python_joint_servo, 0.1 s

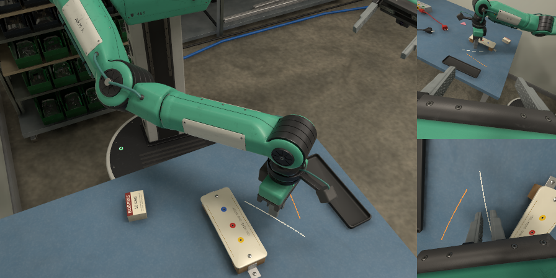R joints 69 -8 -54 44 -133 99 7, 733 53 895, 1 -1 -100, 57 -82 1, 14. L joints 14 76 -2 107 -49 63 -52, 535 374 1103, 34 -84 -42, -91 -40 5, 110. Torso joints 628. Camera 1122 -233 1642, -62 22 -75, 34 94 -1
right.servo_j([1.212, -0.133, -0.945, 0.772, -2.315, 1.726, 0.120])
right.gripper.move(0.014)
left.servo_j([0.244, 1.327, -0.038, 1.874, -0.853, 1.099, -0.914])
left.gripper.move(0.110)
torso.move(0.628)

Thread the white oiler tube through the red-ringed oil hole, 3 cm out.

right.servo_j([1.195, -0.138, -0.958, 0.748, -2.320, 1.692, 0.112])
left.servo_j([0.245, 1.327, -0.038, 1.873, -0.853, 1.099, -0.914])
